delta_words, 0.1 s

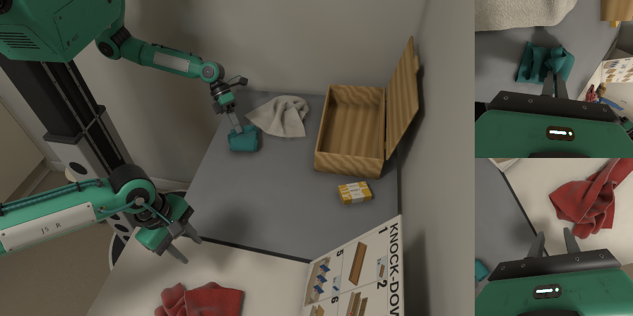R -189 642 351, 28 96 -8, -55 9 -83, 40. L -94 749 838, 33 72 -61, 25 -69 -68, 5. Camera 1616, -9 72 68, 99 13 0

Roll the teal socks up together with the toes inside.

R right 0 L left 3 down 3 away 13 ccw 2 close 5
